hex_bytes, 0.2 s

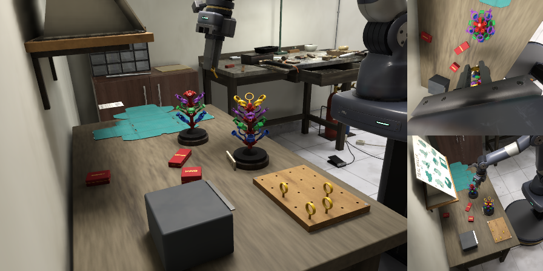R 12 119 800, -20 98 -6, 52 16 84, 21. Base. Camera 1151, -2 36 93, 100 6 0

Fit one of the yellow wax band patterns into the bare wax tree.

A9B8D28CF734757976D12800800800
